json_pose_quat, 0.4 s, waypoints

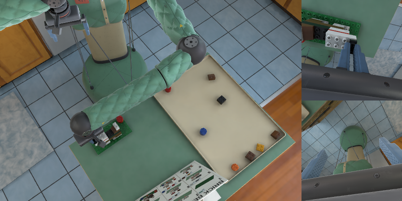R 490 -83 449, 0 0 -100, 0 -100 0, 110. L 797 -115 119, 0 -1 -100, 39 -92 1, 9. Camera 1204 79 1335, -40 7 -91, 22 97 -3
{"right": {"position": [0.490, -0.083, 0.449], "rotation": [0.000, -1.000, 0.000, -0.002], "gripper": 0.110}, "left": {"position": [0.797, -0.115, 0.119], "rotation": [0.003, 0.980, 0.198, -0.003], "gripper": 0.009}}

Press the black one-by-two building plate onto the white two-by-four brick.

{"left": {"position": [0.796, -0.114, 0.117], "gripper": 0.000}}
